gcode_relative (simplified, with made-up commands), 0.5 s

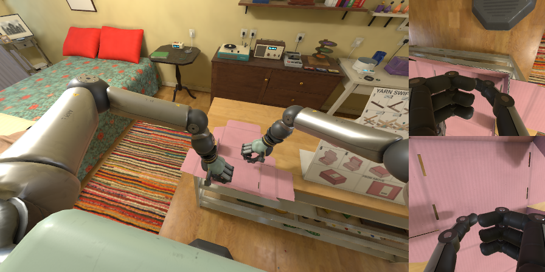R 577 -90 876, -9 32 -94, 6 95 32, 0, tips 0 -7 148, 23 11 108, 0 11 108, -23 11 108. L 420 34 920, -1 -30 -95, 3 95 -30, 0, tips 0 0 145, 23 -11 108, 0 -12 108, -23 -11 108. Base. Head 15 49. Camera 127 20 1528, 63 17 -76, 26 -97 0

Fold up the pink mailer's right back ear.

T1 G91 G1 X21.3 Y-104.3 Z3.4 A-8.5 B-4.2 C0.8 S0.0
T1 M100 (thumb) 0.0 1.3 0.1
T2 G91 G1 X40.0 Y-30.0 Z-33.6 A9.9 B5.2 C0.4 S0.0
